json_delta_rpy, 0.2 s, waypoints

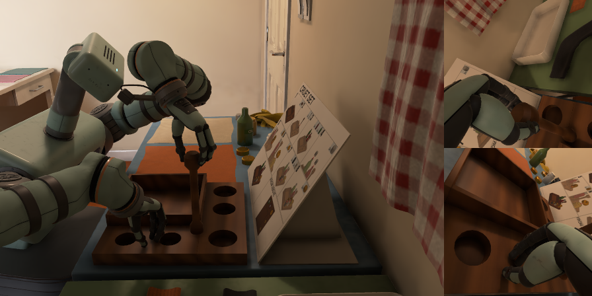R 422 -180 40, 0 0 -100, 43 90 0, 12, tips 13 28 105, 18 53 106, 4 52 105. L 507 -124 194, 1 0 -100, -91 42 0, 25, tips 18 -20 104, 15 -59 105, 3 -57 105. Base. Camera 671 -783 482, -15 92 -37, 99 15 -2

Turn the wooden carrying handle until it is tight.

{"right": {"position": {"x": 0.6, "y": -1.4, "z": -7.0}, "rotation": {"roll": -0.1, "pitch": 0.0, "yaw": 0.1}, "grip": 0.24, "thumb": {"thumb_x": -3.9, "thumb_y": -6.2, "thumb_z": 0.8}, "index": {"index_x": 1.0, "index_y": 1.0, "index_z": 0.1}, "middle": {"middle_x": 0.0, "middle_y": 0.3, "middle_z": 0.0}}, "left": {"position": {"x": 0.2, "y": -0.2, "z": -0.6}, "rotation": {"roll": -0.1, "pitch": 0.5, "yaw": -10.4}, "grip": 0.12, "thumb": {"thumb_x": -9.6, "thumb_y": -30.0, "thumb_z": -13.0}, "index": {"index_x": 2.1, "index_y": 25.0, "index_z": -9.0}, "middle": {"middle_x": 1.7, "middle_y": 9.2, "middle_z": -3.2}}, "base": {"forward": 0.0, "left": -0.1, "turn_left": 0.0}}
